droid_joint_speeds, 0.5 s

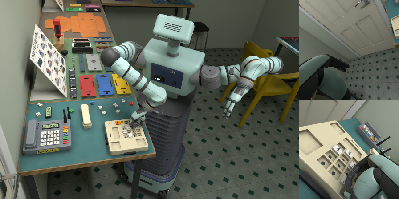R joints 124 28 -103 113 -129 113 -57, 425 -32 31, 0 1 -100, 61 -79 0, 0, tips 15 34 87, 16 44 87, 6 36 59. L joints 86 130 -44 126 142 -80 40, 377 360 273, 1 0 -100, -98 19 0, 81, tips 13 10 103, 18 -89 104, 3 -90 105. Torso joints 169. Base. Camera 1299 288 933, -76 -23 -61, -38 92 11

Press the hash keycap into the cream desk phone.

[0.10, 0.05, 0.03, 0.03, 0.07, 0.05, -0.06, 1.00, -0.003, -0.014, 0.007, -0.003, 0.016, 0.008, 0.000, -0.002, 0.002, 0.00, 0.01, 0.00, 0.01, 0.01, 0.00, 0.00, 0.00, 0.000, 0.000, 0.000, 0.000, 0.000, 0.000, 0.000, 0.000, 0.000, 0.000, 0.000, 0.000, 0.000]
